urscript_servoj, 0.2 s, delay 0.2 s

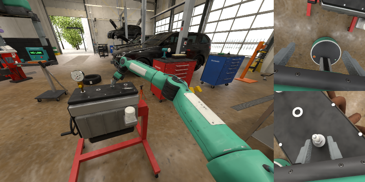R joints 99 14 -84 42 108 -72 -34, 847 -65 40, 27 51 -82, 88 -48 0, 37. L joints 148 16 -135 50 144 -111 21, 615 236 336, 0 0 -100, 0 -100 0, 110. Torso joints 447. Camera 143 -29 336, 84 -28 -47, -32 -95 0
servoj([1.7219, 0.2426, -1.4576, 0.7384, 1.8918, -1.2631, -0.5891]) # right
rq_move(170) # right
servoj([2.5818, 0.2838, -2.3582, 0.8733, 2.5191, -1.9393, 0.3741]) # left
rq_move(0) # left
set_torso([0.447])

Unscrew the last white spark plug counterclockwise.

servoj([1.8641, 0.2823, -1.7344, 1.0616, 1.5888, -1.0866, 0.4726]) # right
servoj([2.5805, 0.2831, -2.3579, 0.8731, 2.5191, -1.9383, 0.3734]) # left
